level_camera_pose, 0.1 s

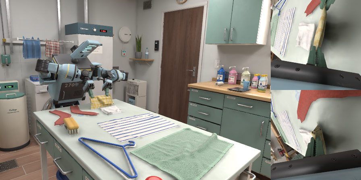R -323 358 1458, 40 74 -54, -48 67 57, 3. L -220 359 1543, 9 68 -73, -46 67 58, 4. Base. Camera 1300, 1 20 98, 100 -3 0
R419590615540574446452567557003 L445590636509568427454567558004 B500500500

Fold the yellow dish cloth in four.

R417591617541574446452568556000 L443592638510568427454568557006
